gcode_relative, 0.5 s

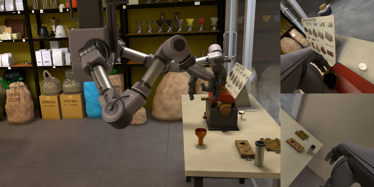R 490 -410 348, 0 0 -100, 100 0 0, 67, tips 15 6 124, 24 87 125, 5 88 126, -11 40 66, -27 38 59. L 720 245 226, -2 -16 -99, -45 -88 15, 55, tips 15 -12 124, 24 -82 125, 5 -82 125, -11 -40 66, -27 -38 59. Base. Camera 306 -1441 662, -5 96 -27, 100 4 -5

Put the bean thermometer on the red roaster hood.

T1 G91 G1 X0.0 Y0.0 Z0.0 A0.0 B0.0 C0.0 S66.5
T2 G91 G1 X-35.6 Y40.8 Z49.9 A1.8 B-0.9 C-13.8 S55.3
